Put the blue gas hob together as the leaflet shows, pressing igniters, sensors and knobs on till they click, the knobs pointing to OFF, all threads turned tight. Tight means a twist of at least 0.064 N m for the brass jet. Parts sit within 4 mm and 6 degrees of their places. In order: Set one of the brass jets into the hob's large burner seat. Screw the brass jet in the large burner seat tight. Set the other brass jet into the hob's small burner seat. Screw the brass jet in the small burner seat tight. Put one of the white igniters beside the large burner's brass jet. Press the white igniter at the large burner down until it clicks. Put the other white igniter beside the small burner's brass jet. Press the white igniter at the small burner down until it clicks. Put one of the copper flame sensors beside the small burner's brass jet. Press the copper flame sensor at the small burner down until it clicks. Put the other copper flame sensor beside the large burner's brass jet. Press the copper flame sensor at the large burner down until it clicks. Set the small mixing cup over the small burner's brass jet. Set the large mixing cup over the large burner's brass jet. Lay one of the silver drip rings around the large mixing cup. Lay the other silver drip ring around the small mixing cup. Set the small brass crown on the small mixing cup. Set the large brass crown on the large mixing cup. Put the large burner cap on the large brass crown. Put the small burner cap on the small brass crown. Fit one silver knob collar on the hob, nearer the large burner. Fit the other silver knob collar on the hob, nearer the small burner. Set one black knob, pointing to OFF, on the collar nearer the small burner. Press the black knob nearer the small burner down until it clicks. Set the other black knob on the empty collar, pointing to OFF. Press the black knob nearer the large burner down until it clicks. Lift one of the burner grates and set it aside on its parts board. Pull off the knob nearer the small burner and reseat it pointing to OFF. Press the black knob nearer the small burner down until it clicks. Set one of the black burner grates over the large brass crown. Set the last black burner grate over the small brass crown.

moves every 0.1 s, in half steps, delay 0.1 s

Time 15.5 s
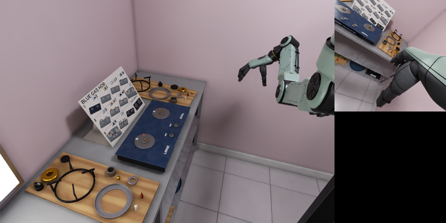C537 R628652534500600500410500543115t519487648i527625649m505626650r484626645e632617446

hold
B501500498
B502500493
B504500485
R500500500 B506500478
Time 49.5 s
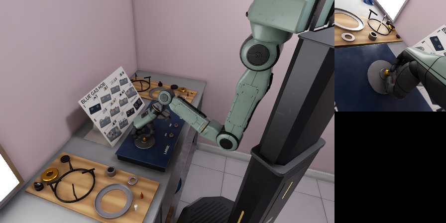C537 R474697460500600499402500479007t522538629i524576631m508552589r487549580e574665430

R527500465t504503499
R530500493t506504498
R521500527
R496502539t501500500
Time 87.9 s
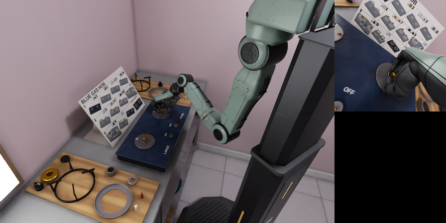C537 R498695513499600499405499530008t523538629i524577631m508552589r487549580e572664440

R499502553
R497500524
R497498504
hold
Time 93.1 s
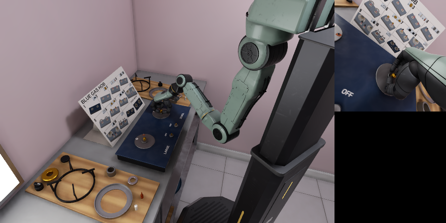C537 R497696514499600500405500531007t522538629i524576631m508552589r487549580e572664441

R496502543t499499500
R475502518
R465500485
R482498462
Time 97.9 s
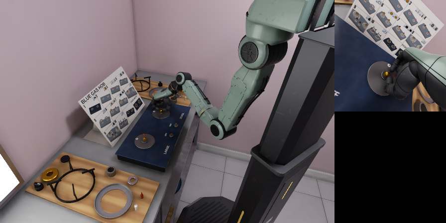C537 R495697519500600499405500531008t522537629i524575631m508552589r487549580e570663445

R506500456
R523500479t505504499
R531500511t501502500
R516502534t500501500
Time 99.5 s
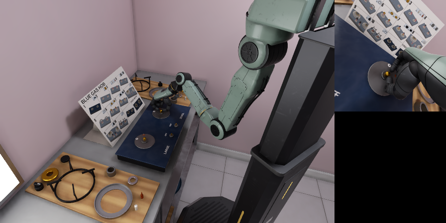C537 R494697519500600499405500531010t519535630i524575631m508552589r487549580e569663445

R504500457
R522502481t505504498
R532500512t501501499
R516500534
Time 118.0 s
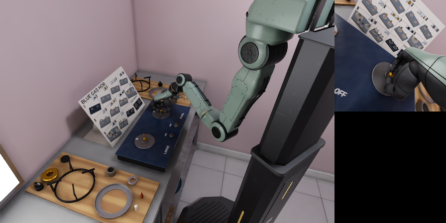C537 R496697517500600500405500531009t521536628i525574630m508553591r486550582e571664443

Rt488504500i512495500
Rt492505500i507495500
Rt499506500i501494499
Rt504507499i496493498
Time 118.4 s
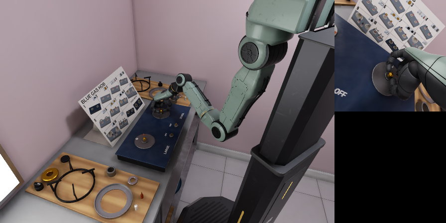C537 R496697517500600500405500531000t510541629i536568631m508553591r486550582e571664443

Rt506507498i495492497
Rt505504499i496495499
Rt505503499i497497499
Rt505502499i496498498
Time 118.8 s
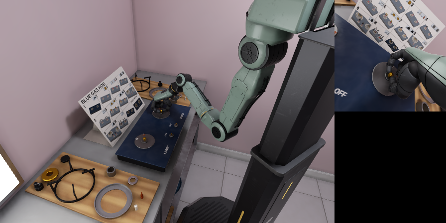C537 R496697517500600500405500531000t513544629i533565631m508553591r486550582e571664443

Rt506502498
Rt508502498i496498498
Rt509503498i496497498
Rt508504498i495497498
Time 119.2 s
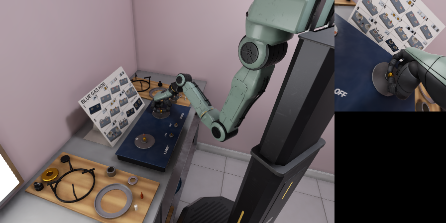C537 R496697516500600500405500531001t518541629i528568631m508553591r486550582e571664443

Rt507504498
hold
Rt503497500i499503500
Rt502496500i499506500
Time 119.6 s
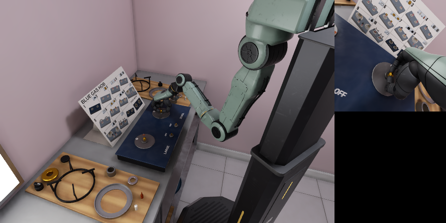C537 R496697517500600500405500531002t522540629i524569631m508553591r486550582e571664443

hold
Rt496498500i504503500
Rt490500500i508499500
Rt487503500i511496500
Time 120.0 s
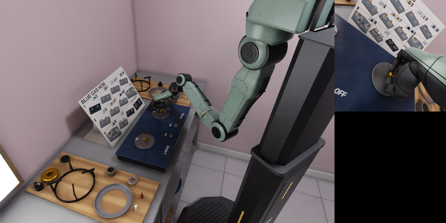C537 R496697517500600500405500531008t519536629i528574631m508553591r486550582e571664443

Rt490505500i509494500
Rt496506499i504494499
Rt502507499i498493499
Rt505507499i495493498
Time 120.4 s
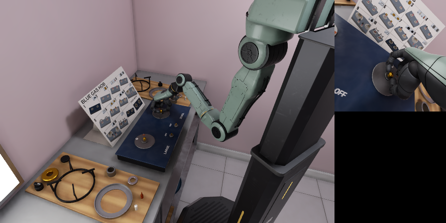C537 R496697517500600500405500531000t510542628i536568630m508553591r486550582e571664443

Rt506505499
Rt505503499i497497498
Rt505502499i497497498
Rt506502499i496498498
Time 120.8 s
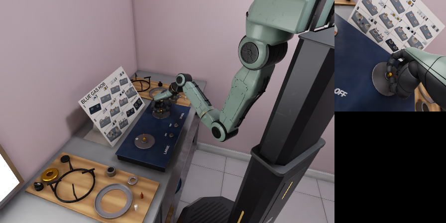C537 R496697517500600500405500531000t513544629i533566630m508553591r486550582e571664443

Rt507502498i495498498
Rt508502498
Rt509503498i496497498
Rt508504498i497497498
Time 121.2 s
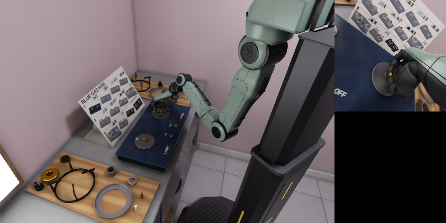C537 R496697517500600499405500531001t518541629i527568631m508553591r486550582e571664443

hold
Rt503498500i498502500
Rt503497500i499504500
Rt502496500i499505500
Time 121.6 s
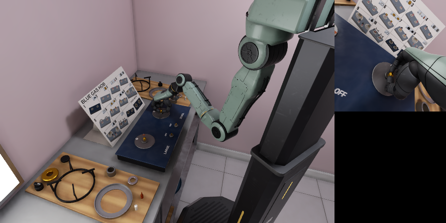C537 R496697517500600499405500531004t523539629i524571631m508553591r486550582e571664443

Rt498498500i501504500
Rt492499500i506501500
Rt488502500i511497500
Rt488504500i511495500
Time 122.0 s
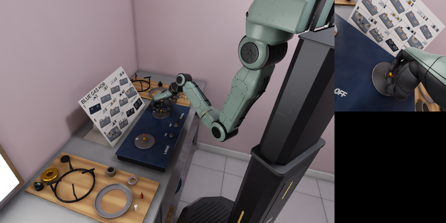C537 R496697517500600500405500531007t516537629i530573631m508553591r486550582e571664443

Rt494505500i506494500
Rt500506499i500494499
Rt505507499i496493498
Rt505507498i495493497
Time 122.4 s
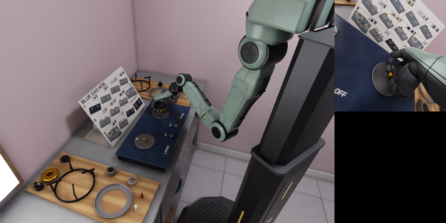C537 R496697517500600500405500531000t511543628i535567630m508553591r486550582e571664443

Rt505504499i497496498
Rt505503499i497497498
Rt506502499i496498498
Rt507502498i496498498
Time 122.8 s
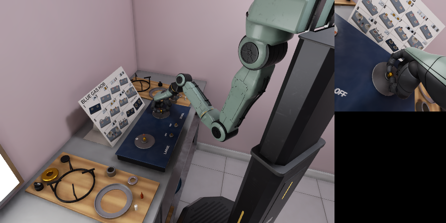C537 R496697517500600500405500531000t513544629i533566630m508553591r486550582e571664443

Rt508502498i495498498
Rt508503498i495497498
Rt508504498
hold
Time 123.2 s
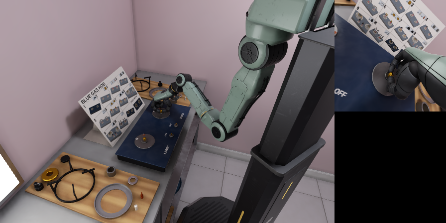C537 R496697517500600500405500531001t519541629i526568630m508553591r486550582e571664443

hold
Rt503497500i499503500
Rt503496499i499506500
Rt501496500
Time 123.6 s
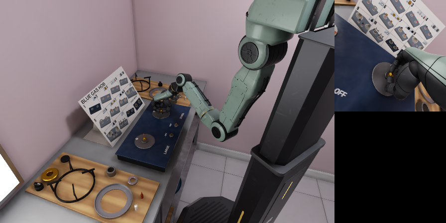C537 R496697517500600500405500531005t523538629i525571630m508553591r486550582e571664443

Rt495498500i504503500
Rt489500500i509498500
Rt487503500i511495500
Rt491505500i508494500
